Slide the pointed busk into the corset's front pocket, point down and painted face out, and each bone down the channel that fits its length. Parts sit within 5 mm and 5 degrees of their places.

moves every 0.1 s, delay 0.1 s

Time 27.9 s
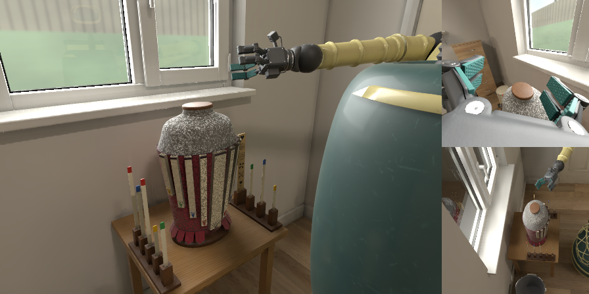C521 R511512457402507482487544589112e685502490

hold
B495500500
B482500500
B468500500
B457500500
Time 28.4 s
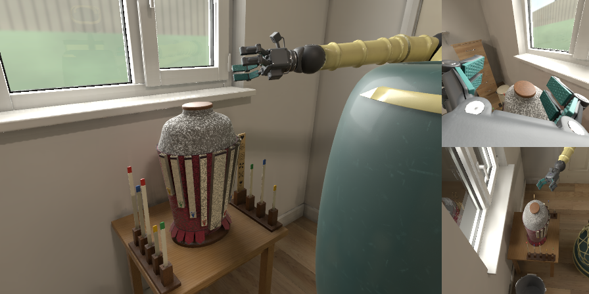C521 R514513453402507482487544589112e687502487

B450500500
B451500500
B458500500
R498501501 B471500500
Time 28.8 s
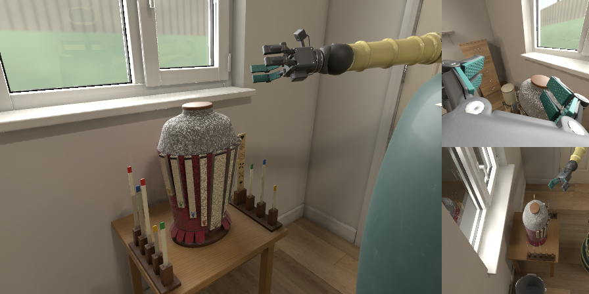C521 R527512435402507482487544589112e700502471

B487500500
hold
hold
hold
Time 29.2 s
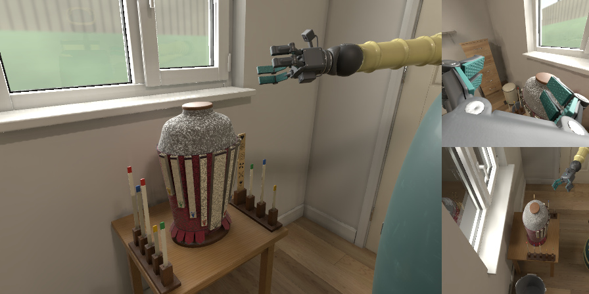C521 R529513432402507482487544589112e704502465

hold
hold
R498502502505498499500 B500500500
R497503504510496499495
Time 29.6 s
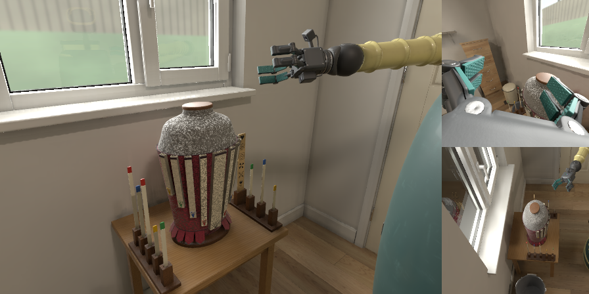C521 R529513432402508482487543589112e704502465

R495505506514495499500
R494508508516494498492
R494507509517493498500
R494507508517493498500
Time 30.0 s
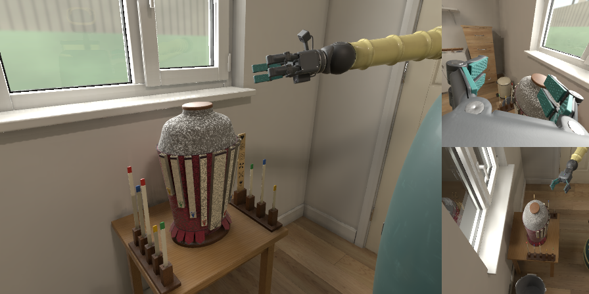C521 R527515435404514476479523595104e702496463

R494507509517493498500
R495507509517493497495
R495507509517493497500
R495507509517493498497
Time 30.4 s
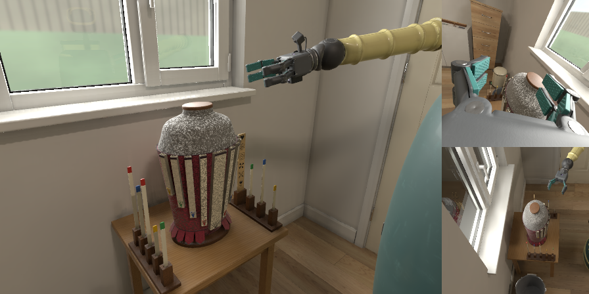C521 R525518439408524470469498595099e698489462

R495508510517493498500
R496508510517492497497
R496508509516492497500
R496508509516492497500e489491500
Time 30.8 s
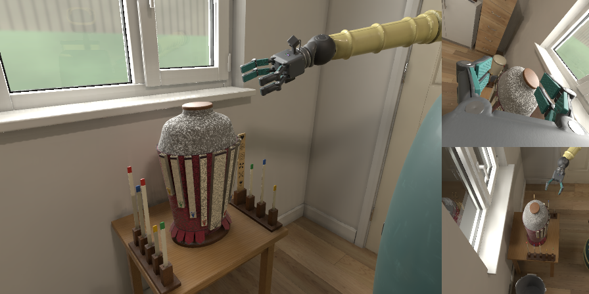C521 R523522444412535467457475587093e694483461

R497508511516492497500
R497508512517492497495
R496507510517491497500
R497507510516491496497
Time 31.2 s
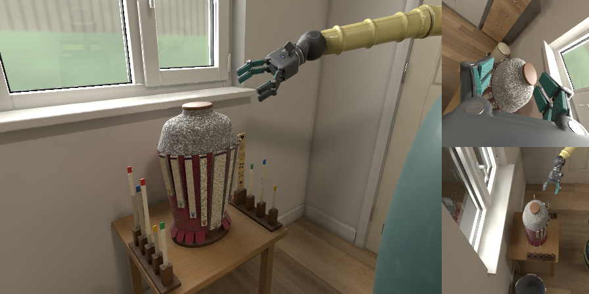C521 R522526449419547466445456571088e689479461

R498508512515491496500
R498507512515491496497
R498507512516491496500
R498507512516490496500
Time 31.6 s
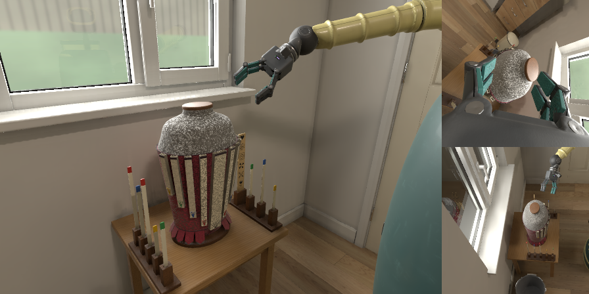C521 R521529454426559467433445550082e683475460

R498507513515490495497
R499507513515490495495
R499506513515490495500e486492498
R500506513515490494497e485492498
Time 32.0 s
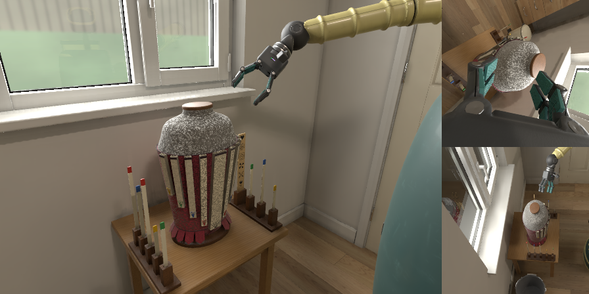C521 R521533460436571472423441525077e676470459

R500506514515490494500
R500505514514490494497
R500504513514489493500
R500504514514489492497
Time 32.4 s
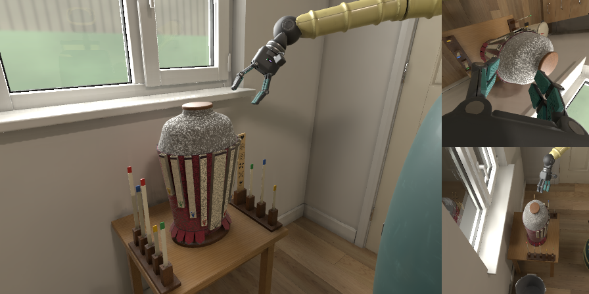C521 R521535466447582479416445499071e670467459

R501505515514490492500
R501504515514490492500
R502503515513489492497e483492497
R501502515513489491494e483493497
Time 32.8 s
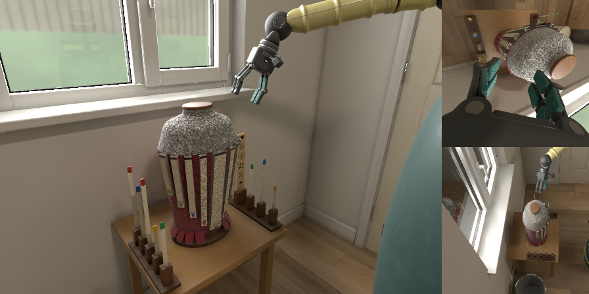C521 R522537473460591489413458474065e662462456

R502503516513489491500
R502502516512490490500
R502500515512490490500
R502502515512490490495
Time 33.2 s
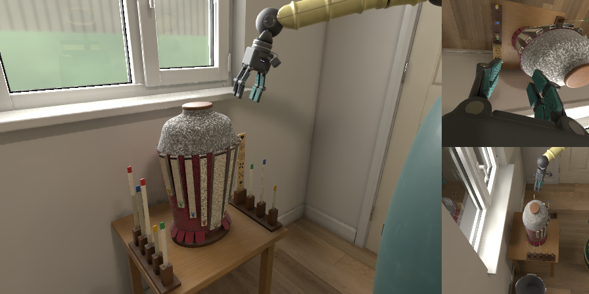C521 R523538480474597501414477453062e654459455

R503514515512490489500
R502528514510491490500e478498500
R500541509507495494500e482505506
R501548504503498497500e486509508
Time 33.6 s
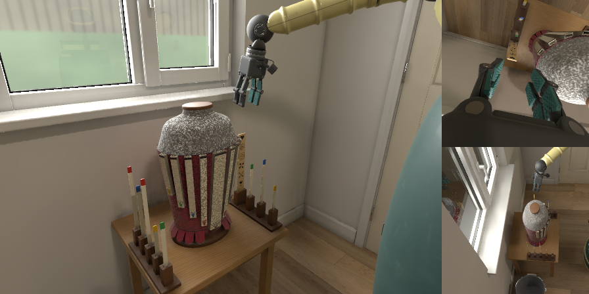C521 R524546487487598513421498439057e646456453

R501542500501499499500e489509508
R500529500e493506506
R500515499e496503503
R500504499e499501501
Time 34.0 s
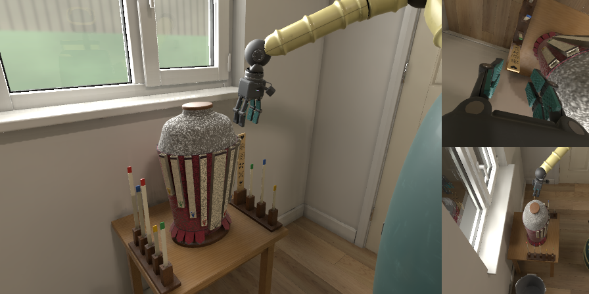C521 R524563487488598515421500438057e640460456

R500500499e500501500
hold
R500501500500500500503
R500509501
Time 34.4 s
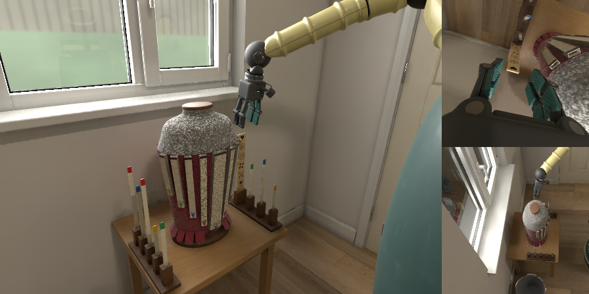C521 R524563487488598515421500438057e640460456

R500519501500500500494
R499526501e493508507
R500527501500500500496e493509508
R501523501e494507506
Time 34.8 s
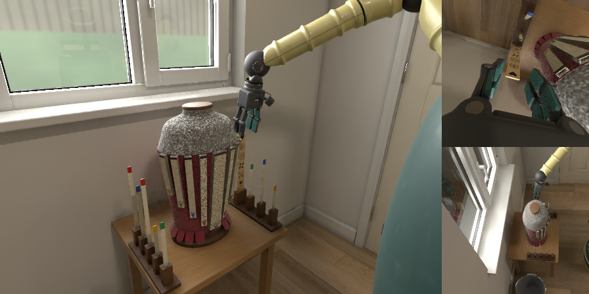C521 R524572488488598515421500438051e638462458

R500517501e495505504
R499508500e497503502
hold
hold
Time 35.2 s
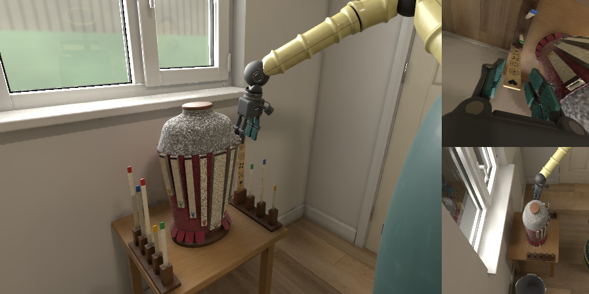C521 R524578488488598515421500438051e636465460

R500500500500500500472
R500500500
hold
hold
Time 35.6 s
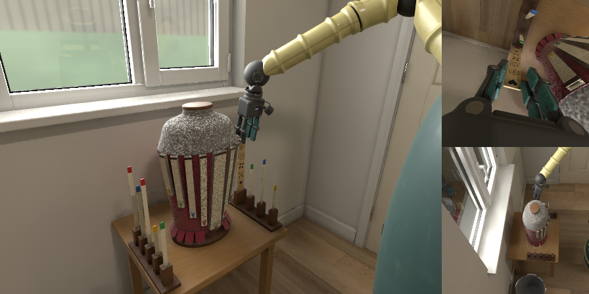C521 R524578488488598515421500438034e636465460

hold
hold
R500486500
R500472499
R500462499e511490492
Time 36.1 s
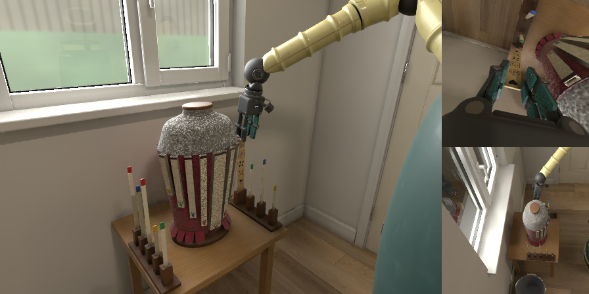C521 R524574488488598515421500438034e636464459

R500459499e512491492
R500458500e511489491
R501456499e511488490
R501453498501500500500e511488488
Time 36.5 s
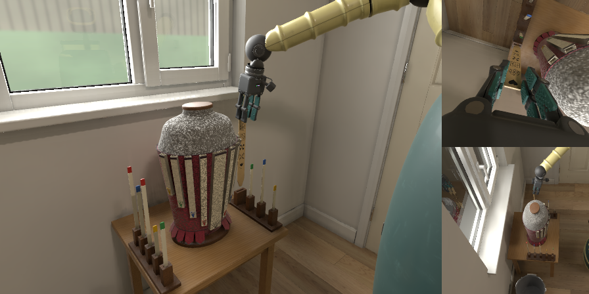C521 R524556488488598515421500438034e642459456

R501450498e511488487
R501447498501500501500e510487487
R501448497e509487487
R501449497501500500500e507488487
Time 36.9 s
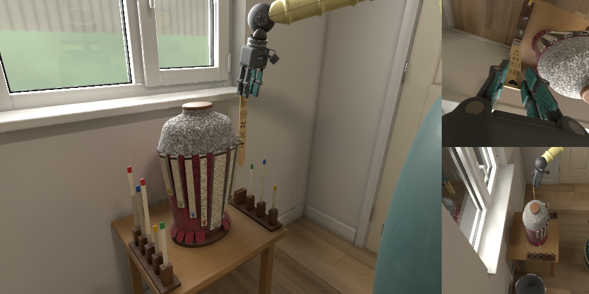C521 R525533487487598516421500438034e647453450

R501448497501500500500e505488487
R501449497501501501500e504489487
R501448497e503489486
R502449496501500500500e501489487
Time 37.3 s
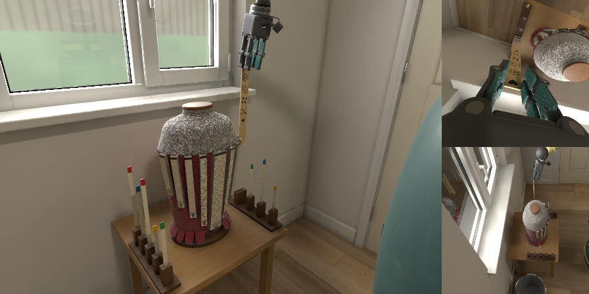C521 R525510486486597517421500439034e650448444

R501448494e500488486
R501450490501500501500e499488485
R500451486e499488484
R499456477502500501500e499487482
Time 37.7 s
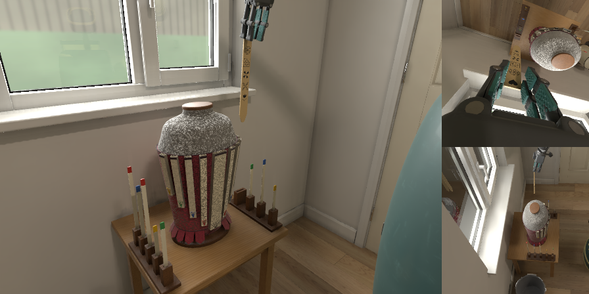C521 R526488483485597518421499439034e650443438

R498464467e501486480
R497478458e503486479
R495491452501500500500e504487480
R494499449e504490483
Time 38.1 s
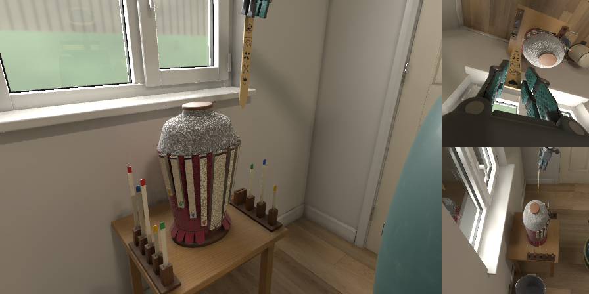C521 R525474467484597521421500439034e650437429

R494501448500500501500e504497494
R492501448500500501500e501503505
R490501450500500501500e495503505
R484500452e488498497
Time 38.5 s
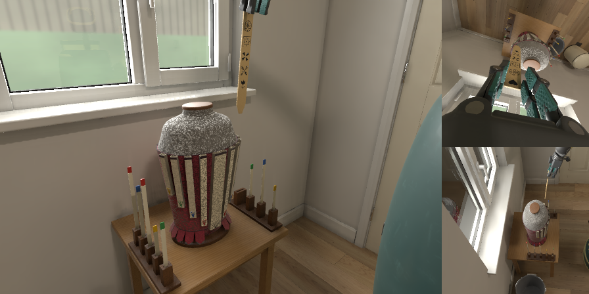C521 R522474444483596522421500439034e651435426

R478501452500500500500e479499500
R474504456501500501500e474498498
R474510464e475495491
R482518476e483497495
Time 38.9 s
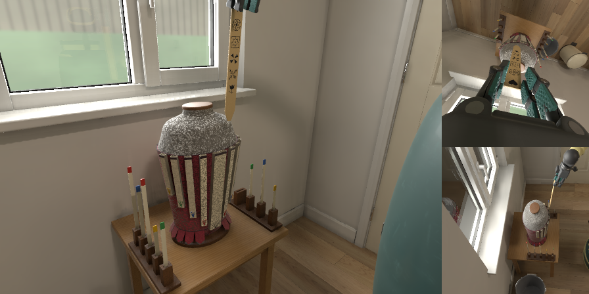C521 R512476424483596524421501439034e643434424

R490524490e492501502
R497519500
R500510502
R500503499
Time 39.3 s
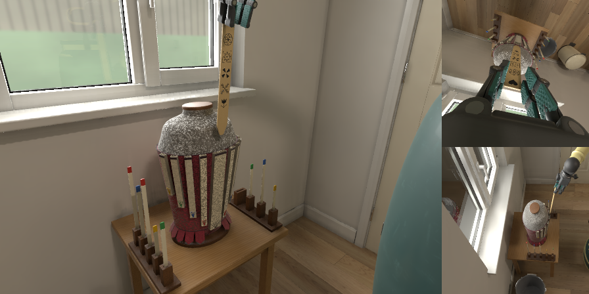C521 R509484420482596523421500439034e638433423

hold
hold
hold
R500500500
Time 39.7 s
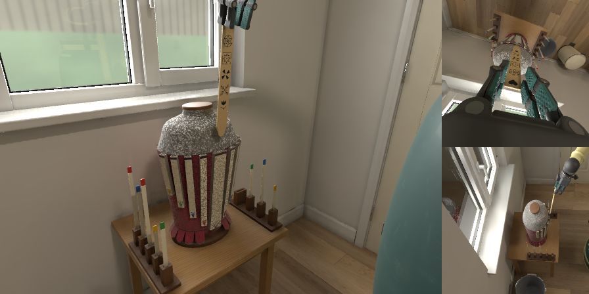C521 R509485420482596523421500439034e638433424

hold
R500502500
R499510501
R498519502
R498523503e498504507
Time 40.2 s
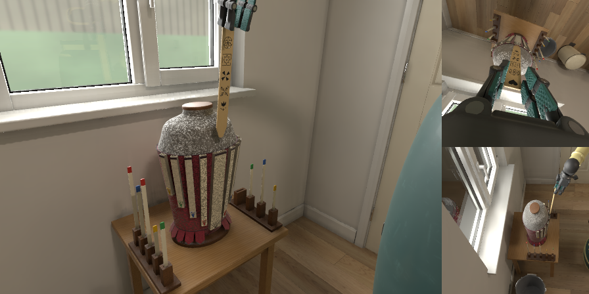C521 R508487420482596523421500439034e638434424

R498523503e498505508
R499522502e497504507
R498523501
R498528502
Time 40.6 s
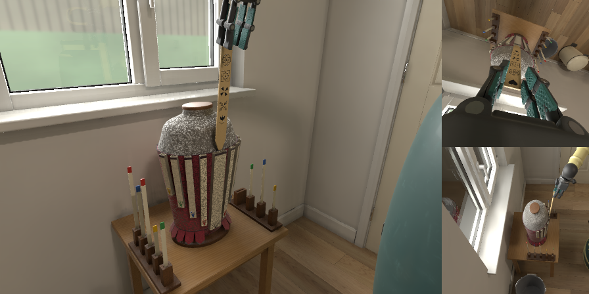C521 R508497421482596523421500439034e637435427

R497535503e494506508
R497543504e492508511
R497549504e489508511
R496550504e487508510
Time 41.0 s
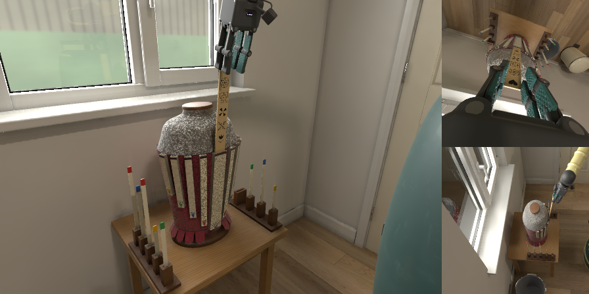C521 R507513423482596523421500439034e634438430

R496550504e485508509
R497550504e484508509
R497551504e482509509
R497551504e479510508
